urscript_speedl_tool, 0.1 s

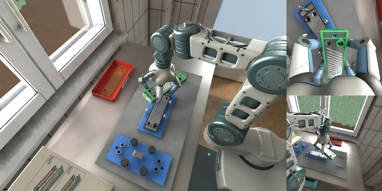R 64 549 423, 0 100 0, 12 0 99, 83, tips 0 -51 156, 51 0 157, 0 51 157, -51 0 157. Base. Camera 1570, -1 81 59, 100 2 0

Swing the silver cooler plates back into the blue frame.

speedl(in_tool([0.037, -0.117, 0.000, -0.02, -0.02, -0.69]), a=5)
rq_move(147)
set_thumb([0.000, 0.000, 0.000])
set_index([0.000, 0.000, 0.000])
set_middle([0.000, 0.000, 0.000])
set_ring([0.000, 0.000, 0.000])
set_base([0.000, 0.000, 0.00])
